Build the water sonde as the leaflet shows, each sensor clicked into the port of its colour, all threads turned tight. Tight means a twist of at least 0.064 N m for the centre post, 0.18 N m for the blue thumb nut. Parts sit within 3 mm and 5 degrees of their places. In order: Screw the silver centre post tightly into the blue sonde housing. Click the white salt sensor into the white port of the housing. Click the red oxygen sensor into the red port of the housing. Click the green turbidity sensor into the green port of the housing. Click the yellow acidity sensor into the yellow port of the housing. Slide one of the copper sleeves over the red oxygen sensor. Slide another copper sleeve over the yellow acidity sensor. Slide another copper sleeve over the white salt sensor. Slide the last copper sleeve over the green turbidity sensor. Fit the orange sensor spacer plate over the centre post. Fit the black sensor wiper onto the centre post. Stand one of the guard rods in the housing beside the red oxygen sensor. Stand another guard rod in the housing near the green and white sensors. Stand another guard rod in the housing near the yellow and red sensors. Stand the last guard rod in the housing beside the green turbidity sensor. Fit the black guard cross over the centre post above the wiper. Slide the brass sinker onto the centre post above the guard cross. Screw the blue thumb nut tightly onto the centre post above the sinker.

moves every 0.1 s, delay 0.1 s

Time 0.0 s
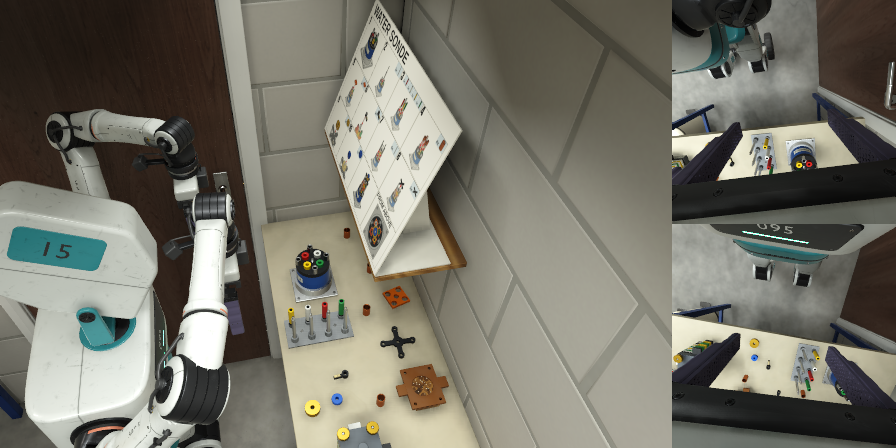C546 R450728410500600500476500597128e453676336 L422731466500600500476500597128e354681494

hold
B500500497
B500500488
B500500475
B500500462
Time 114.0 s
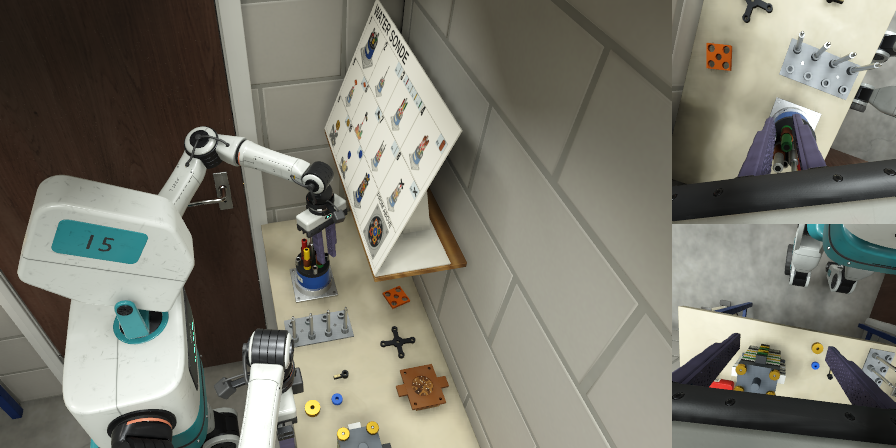C546 R477753358500600500475500597128e468699284 L498780479504600494418500443026e427708510

L492533478507533502540e517501490
L487531480508534502540e513504493
L487531483508533501540e513506494
L496531486508532500533
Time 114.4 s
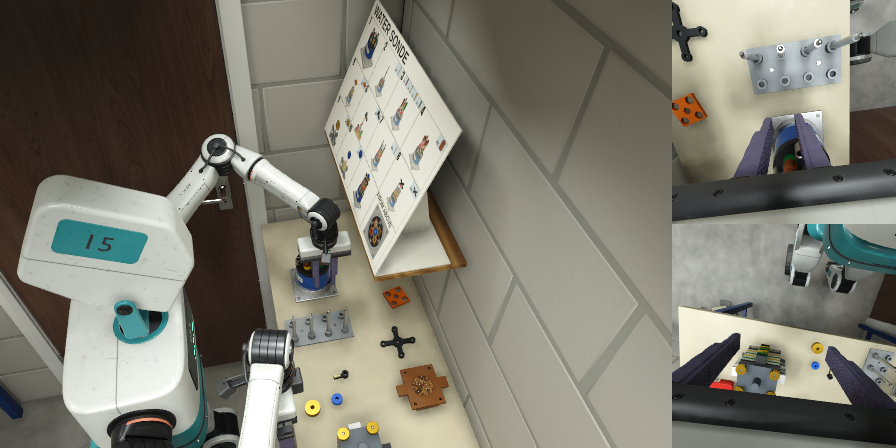C546 R477753358500600500475500597128e468698284 L494794469500600506400500492054e434710506

L507529491507532499500
L522523497507532498500
L534515504507532497500
L542509508507532496500
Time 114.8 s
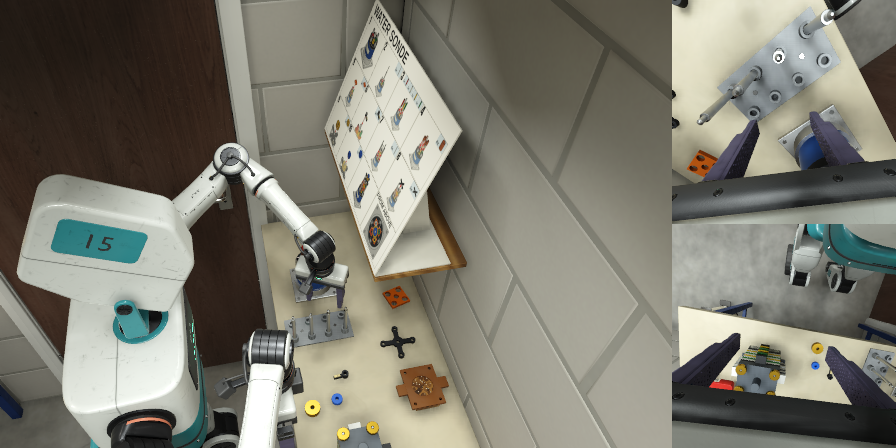C546 R477753358500600500475500597128e469698284 L500805466507598516408500540076e442714501

L546505510507533495500e511506491
L548503511506532494500e509506493
L550502512505530494500e508510495
L552502513503523495500e511513492
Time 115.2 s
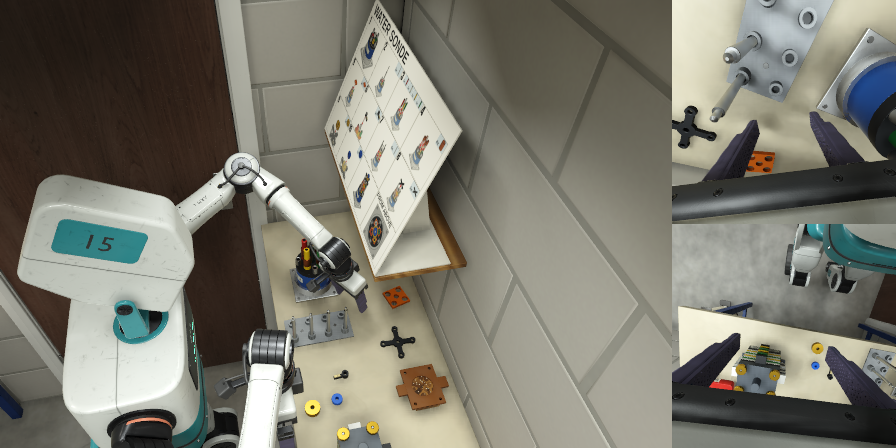C546 R477753358500600500475500597128e468698284 L520808471523596518438500579076e447718497

L552502513502515496500
L548501513501507497500
L542502512500502498500
L529503508
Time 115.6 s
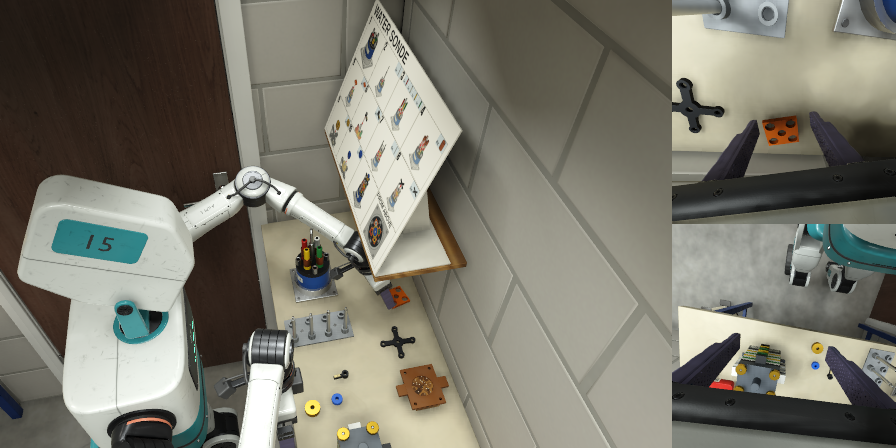C546 R477753358500600500475500597128e468699284 L542809476530594516455499589076e455726489

L517505505
L508503503
hold
hold
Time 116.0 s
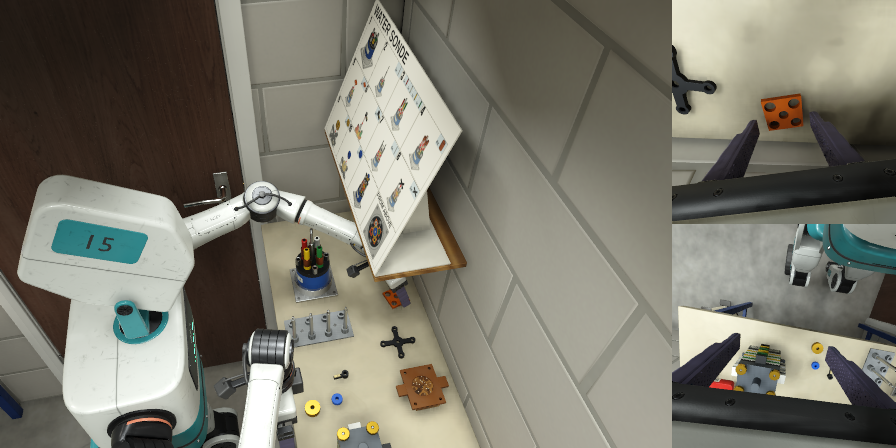C546 R477753358500600500475500597128e468699284 L549811478530594515455500589076e457729486

hold
L500504500
L500509501
L500510501
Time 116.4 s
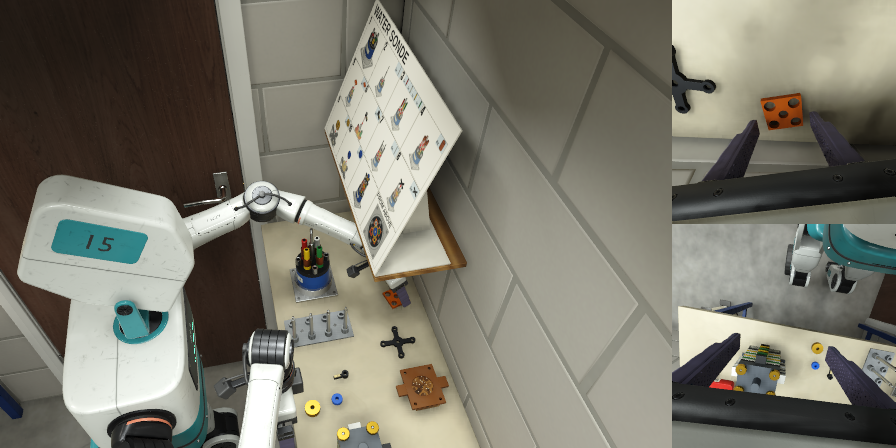C546 R477753358500600500475500597128e468699284 L549812478531594515455500589076e458730486

L500508500
hold
hold
L500500500500500500460
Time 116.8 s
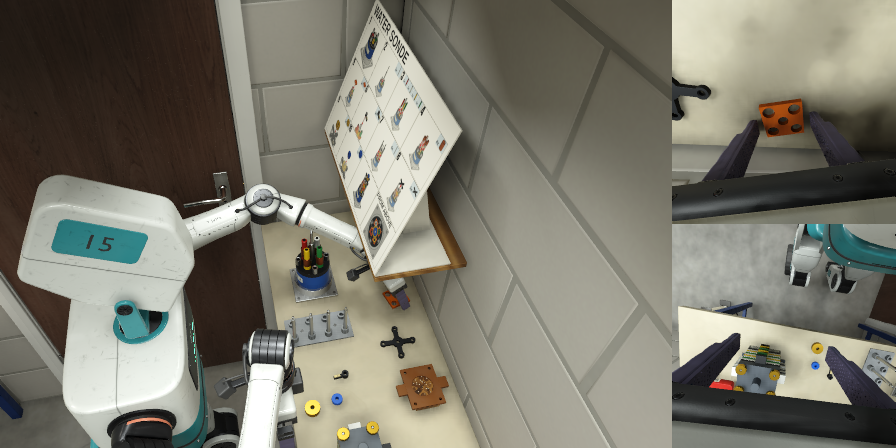C546 R477753358500600500475500597128e468699284 L549815478531594515455500589076e458731486

L500500500500500500460
L500500500500500500460
hold
L500500500500500500460
L500500500500500500490
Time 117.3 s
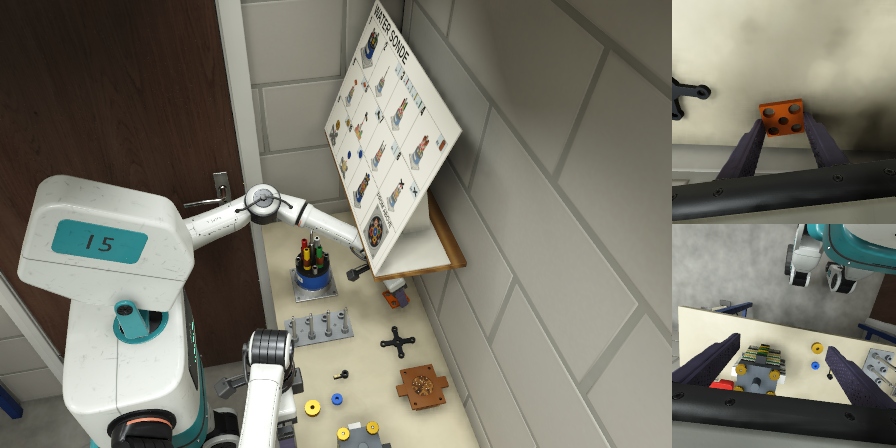C546 R477753358500600500475500597128e468699284 L549815478531594516455500589057e458731486

L499499500500500500490
L493493500500500500490
L484487500
L470487501500501500500
L458489502500502501500
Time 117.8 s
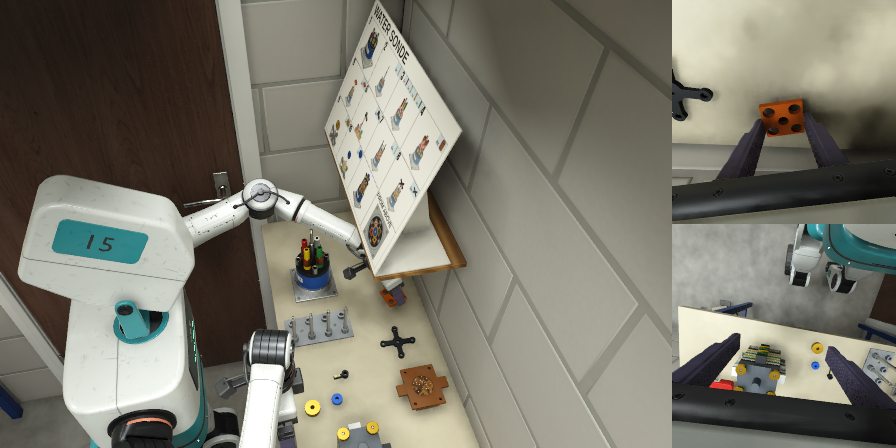C546 R477753358500600500475500597128e468699284 L544811478531594516455500589057e453725493

L453485504500503501500e467476531
L455477505500504501500
L462468506499505501500
L469461507499505501500
